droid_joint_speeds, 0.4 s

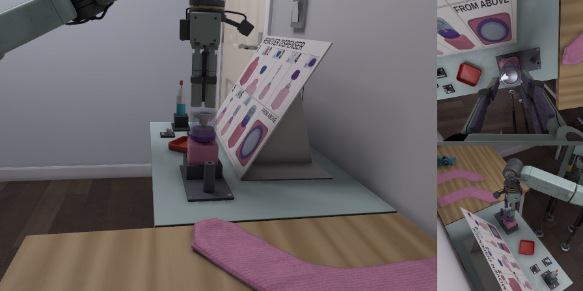R joints -24 112 77 98 65 98 -39, 643 -237 167, 0 0 -100, -64 -77 0, 42. Torso joints 584. Camera 233 -787 293, 60 73 -31, 78 -62 4

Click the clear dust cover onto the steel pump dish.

[-0.07, 0.19, -0.23, -0.12, -0.22, 0.22, 0.03, 0.38, 0.000]
